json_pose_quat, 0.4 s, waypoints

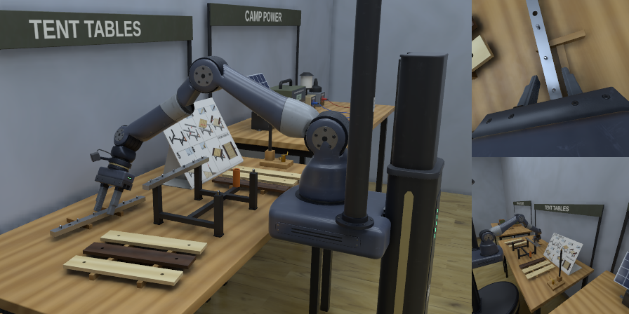R 668 207 34, 5 51 -86, 99 -10 -1, 44. Base. Camera -315 1261 563, 44 -86 -26, -89 -46 0
{"arm": {"position": [0.668, 0.207, 0.034], "rotation": [0.181, -0.717, -0.644, -0.194], "gripper": 0.044}, "base": [0.000, 0.000, 0.000]}

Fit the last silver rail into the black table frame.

{"arm": {"position": [0.668, 0.211, 0.029], "rotation": [0.180, -0.717, -0.644, -0.195]}}
